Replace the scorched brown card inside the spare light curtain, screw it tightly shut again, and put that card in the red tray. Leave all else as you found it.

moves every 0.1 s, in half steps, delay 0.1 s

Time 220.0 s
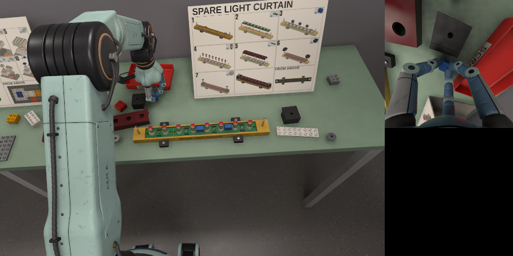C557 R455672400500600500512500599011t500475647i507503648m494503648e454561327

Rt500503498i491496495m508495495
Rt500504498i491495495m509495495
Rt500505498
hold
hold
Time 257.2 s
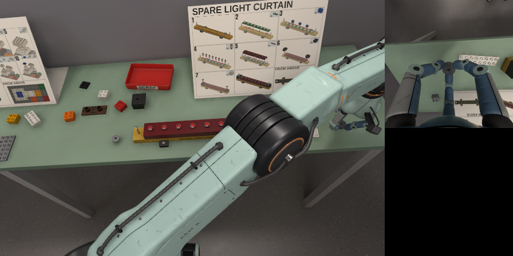C557 R596655352501600500415500552020t500483646i515510646m484510646e524585304

R432474514499482502500
R414488518499476502500
R404496520500474500500
R401498521500474500500
R401498521499472502500
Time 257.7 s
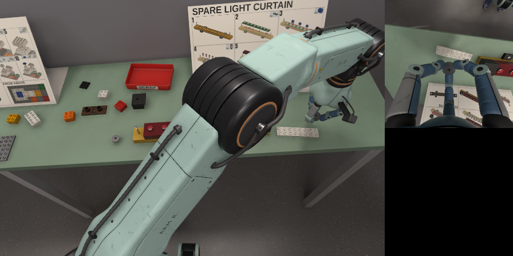C557 R575650356500600501406500534020t500483646i515510646m484510646e510566305

R402500520499472502500
R404502520500474500500
R411510519500476500500
R428520515499480502500i481486488m519487488
R458528509499488502500
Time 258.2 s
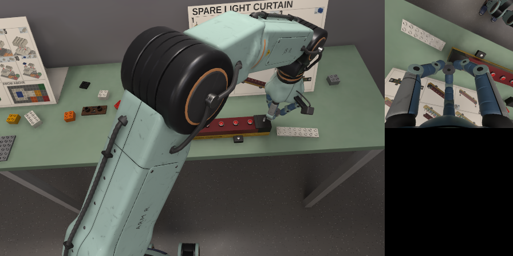C557 R549652362501600500400501509020t500483646i515510646m484510646e494553305

R483528504t500514493i484488490m516489490
R496518500t500515493m517488490
hold
Rm517489490
hold
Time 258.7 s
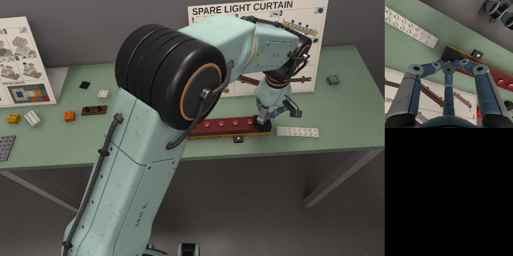C557 R545656362500600500400500506020t500482646i515509646m484509646e492553307

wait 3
R499502502501500498500
R499504502500500496500
R497504501
R498502499
R501506498
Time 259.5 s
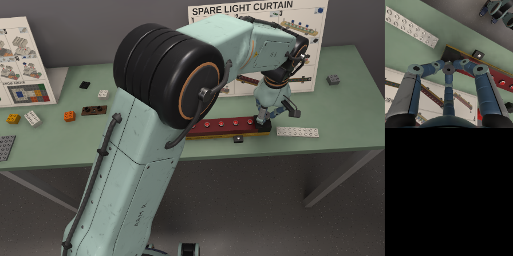C557 R545657363502600500400502506020t500482646i515509646m484509646e491553307

R500512500
R500514500
R500514500
hold
R500502500
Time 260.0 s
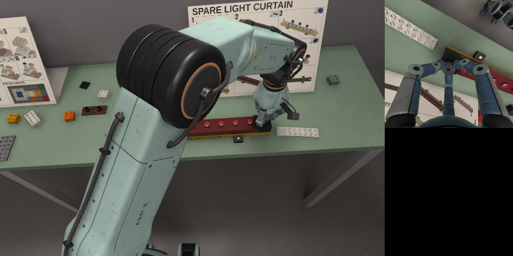C557 R545660363502600500400502506020t500482646i515509646m484509646e492554308

hold
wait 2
R500500500500510500500t500516492i484487490
R500500500500526500500
R500500500500548500500
R500500500500570500500
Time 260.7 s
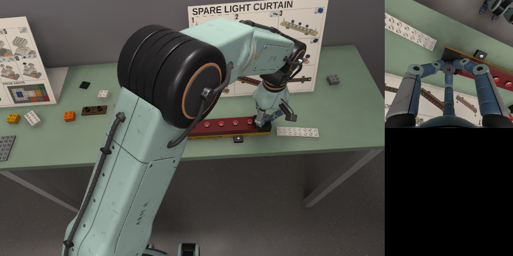C557 R545660363502600500401502516020t500482646i516508646m484509646e492554308

R500500500500590500500
R500500500500606500500t500517492i482488489m517488489
R500500500500612500500t500517491i481488488m518487488
R500500500499614502500
R500500500499612502500m518487489
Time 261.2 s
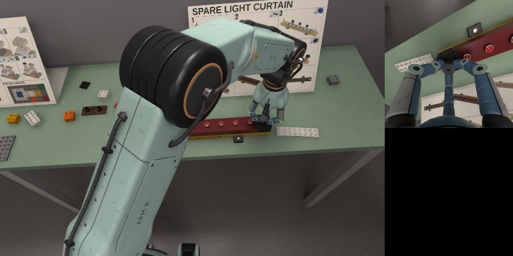C557 R545660363501600499449502586020t500482646i516508646m484509646e492555308

R500500500500614500500
R500500500500614500500
R500500500500614500500
R500500500500614500500
R500498500500614500500
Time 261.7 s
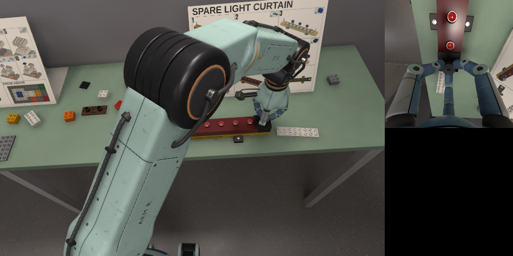C557 R545661363499600498552502586020t500482646i516508646m484509646e493555309

R500500500500612500500
R500500500500614500500
R500498500500612500500
R500500500500612500500
R500500500500614500500
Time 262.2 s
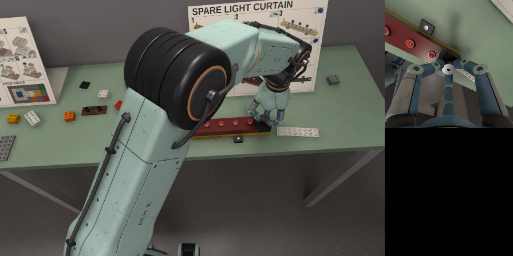C557 R545661363498600500600502495020t500482646i516508646m484509646e493555308

R500500500500614500500
R500500500500614500500
R500500500500612500500
R500500500500614500500
R500500500500616500500
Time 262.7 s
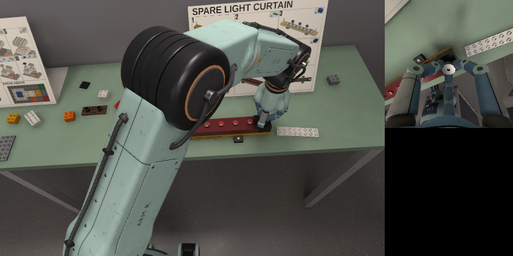C557 R545661362499600502543502410020t500482646i515508646m484509646e493554307

R500500500500614500500
R500500500498606499500
R500500500498566499500
R500500500500522500500
hold
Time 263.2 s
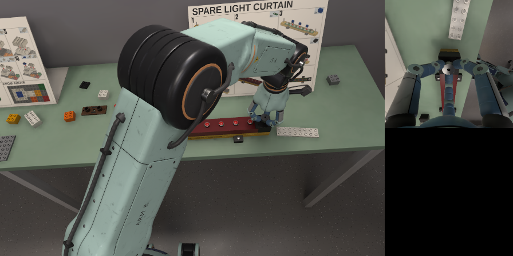C557 R545661363501600502453502412020t500482646i516508646m484509646e492554307

hold
R502498501497498501500t500509496i490494495m509493495
R502498501497494503500t500501500i499500500m501500500
R502498501497490501500t500498500i502501500m498501500
R500498500500484500500t500496500i504501500m497502500
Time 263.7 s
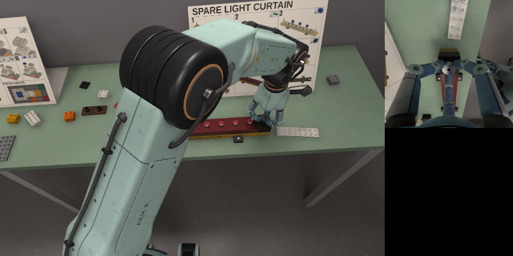C557 R545660363500600501453500412022t500482647i516509646m483510646e493554308

R500500500500464500500
R500500500500440500500
R499500502500418500500t500498500i501501500
R499500502500400500500i501501500m499500500
R500500500500392500500i501501500
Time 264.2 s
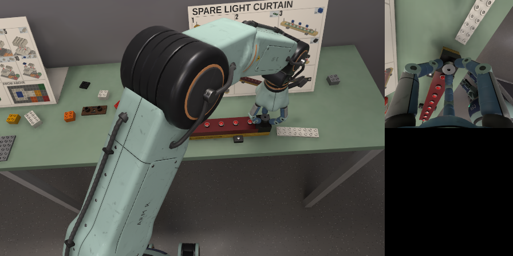C557 R545660363500600500496500400029t500477647i520511646m480511646e493554308

R500500500500390500500t500499500i501501500m499501500
R500500500500392500500
R500500500500392500500
R500500500500392500500
R500500500500392500500
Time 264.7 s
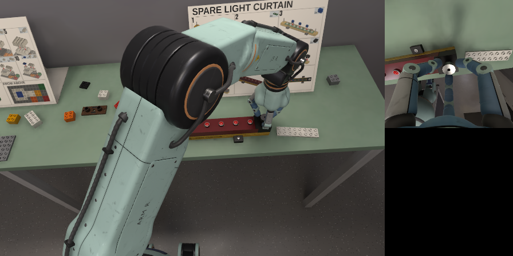C557 R545660363500600500584500446032t500476647i521512646m479512646e492554308

R500500500500392500500
R500500500500392500500
R500500500499390502500
R500500500499392502500
R500500500500392500500
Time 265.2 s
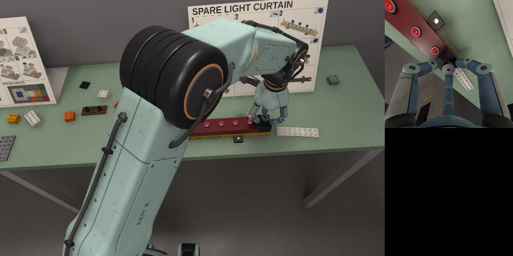C557 R545660363500600500589500546032t500476647i521512646m479512646e493554308

R501500498500390500500
R500500500500390500500
R500500500500390500500
R500500500500390500500
R500500500500392500500
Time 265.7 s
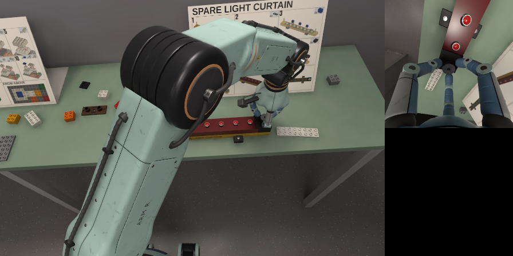C557 R545660363500600500505500600032t500476647i521512646m479512646e493554308

R500500500500392500500
R500500500500392500500
R500500500500390500500
R500500500500390500500
R500500500500392500500
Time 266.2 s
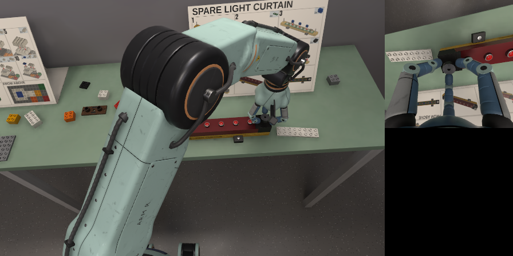C557 R545660363500600500416500554032t500476647i521512646m479512646e493554308

R500500500500390500500
R500500500500390500500
R500500500500400500500
R500500500500436500500
hold
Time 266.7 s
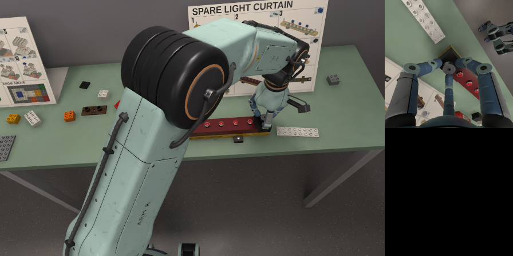C557 R545660363500600500410500457032t500476647i521512646m479512646e493555308

hold
hold
R500500500500502500500t500505500i496498500m503498500
R500500500500504500500
R500500500500506500500t500505500i496498500m503498500
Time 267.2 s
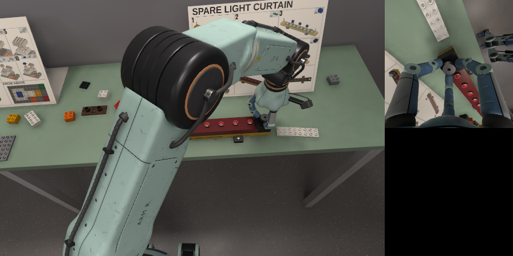C557 R545660363500600500414500449028t500478647i519511646m480512646e493555308

R500500500500506500500t500505500i496498500m504498500
R500500500500510500500t500503500i500501500m504498500
R500500500500518500500t500501499i499499499m500499500
R500500500500536500500t500507496i490494495m508495496
R500502500500558500500t500512494i483491491m514491492
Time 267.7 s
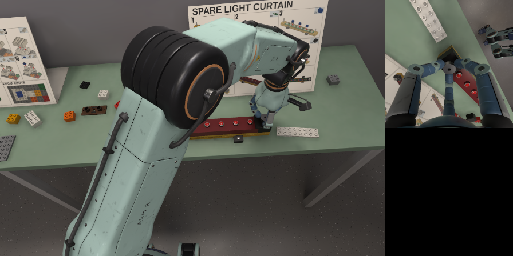C557 R545660363500600500408500461024t500481647i518510647m483511647e493555308

R500500500500582500500t500513495
R500500500501600498500t500512495m513490493
R500500500501606498500t500513494i483491491m515489491
R500500500500608500500t500515492i481489489m517488489
R500500500499610502500t500517492i479488488m518487488
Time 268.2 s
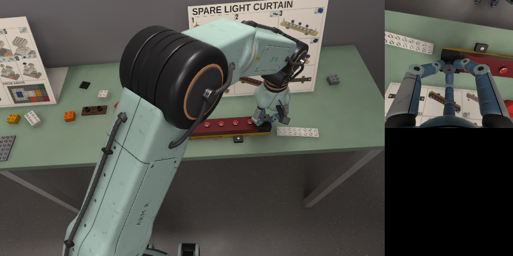C557 R545660363501600500410500544020t500483646i516509646m485510646e492554308

R500500500500610500500
R500498500500608500500
R500498500500608500500m517486489
R500500500500610500500
R499500502500608500500
